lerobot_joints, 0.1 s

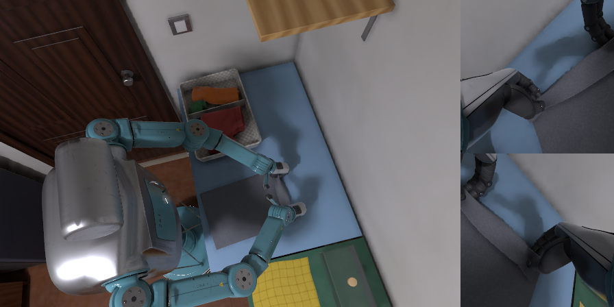R joints 64 14 -87 53 41 -48 57, 598 -118 820, -10 0 -99, 99 0 -10, 19, tips 15 30 124, 21 64 125, 5 64 125. L joints 66 2 -93 40 46 -46 59, 601 59 816, -11 0 -99, -99 0 11, 4, tips 16 -41 120, 20 -59 123, 4 -61 123. Torso joints 383. Base. Camera 363 -256 2044, 5 37 -93, 95 -32 -7
{"right_j1.pos": 64.0, "right_j2.pos": 14.0, "right_j3.pos": -87.2, "right_j4.pos": 52.7, "right_j5.pos": 41.2, "right_j6.pos": -48.1, "right_j7.pos": 56.6, "right_grip.pos": 20, "right_thumb_x.pos": 15.3, "right_thumb_y.pos": 29.5, "right_thumb_z.pos": 124.3, "right_index_x.pos": 21.0, "right_index_y.pos": 63.9, "right_index_z.pos": 125.2, "right_middle_x.pos": 4.5, "right_middle_y.pos": 63.9, "right_middle_z.pos": 125.0, "left_j1.pos": 66.3, "left_j2.pos": 1.9, "left_j3.pos": -93.4, "left_j4.pos": 39.8, "left_j5.pos": 45.8, "left_j6.pos": -46.1, "left_j7.pos": 58.6, "left_grip.pos": 4, "left_thumb_x.pos": 16.0, "left_thumb_y.pos": -40.7, "left_thumb_z.pos": 120.3, "left_index_x.pos": 20.4, "left_index_y.pos": -58.8, "left_index_z.pos": 122.9, "left_middle_x.pos": 4.1, "left_middle_y.pos": -61.2, "left_middle_z.pos": 123.0, "t1.pos": 383.3, "forward.pos": 0.0, "left.pos": 0.0, "turn_left.pos": 0.0}

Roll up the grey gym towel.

{"right_j1.pos": 63.8, "right_j2.pos": 14.5, "right_j3.pos": -87.3, "right_j4.pos": 53.9, "right_j5.pos": 40.6, "right_j6.pos": -48.5, "right_j7.pos": 57.4, "right_grip.pos": 13, "right_thumb_x.pos": 15.2, "right_thumb_y.pos": 33.1, "right_thumb_z.pos": 124.3, "right_index_x.pos": 21.0, "right_index_y.pos": 59.3, "right_index_z.pos": 125.2, "right_middle_x.pos": 4.5, "right_middle_y.pos": 59.9, "right_middle_z.pos": 125.0, "left_j1.pos": 66.1, "left_j2.pos": 2.4, "left_j3.pos": -93.6, "left_j4.pos": 41.0, "left_j5.pos": 45.0, "left_j6.pos": -46.4, "left_j7.pos": 59.5, "left_grip.pos": 0, "left_thumb_x.pos": 17.9, "left_thumb_y.pos": -52.3, "left_thumb_z.pos": 116.1, "left_index_x.pos": 20.1, "left_index_y.pos": -49.4, "left_index_z.pos": 120.2, "left_middle_x.pos": 4.1, "left_middle_y.pos": -57.3, "left_middle_z.pos": 122.1, "t1.pos": 383.3, "forward.pos": -0.2, "left.pos": 0.0, "turn_left.pos": 0.0}
